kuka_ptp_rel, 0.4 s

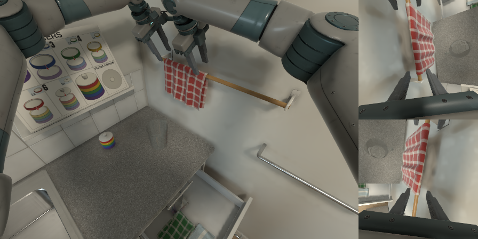R joints 105 -2 -86 65 72 -103 4, 748 39 1407, 42 -26 -87, 73 -46 50, 51. L joints 112 29 -106 62 110 -65 -91, 853 211 1407, 42 -26 -87, -74 46 -50, 51. Torso joints 940. Base. Head 10 42. Camera 140 17 1671, 73 13 -67, 17 -99 0

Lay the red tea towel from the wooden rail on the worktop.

R: PTP_REL {A1 -0.70, A2 0.52, A3 -0.29, A4 0.56, A5 -0.44, A6 0.50, A7 0.17}
L: PTP_REL {A1 -0.89, A2 -0.57, A3 -0.12, A4 -0.42, A5 -0.30, A6 0.83, A7 0.07}
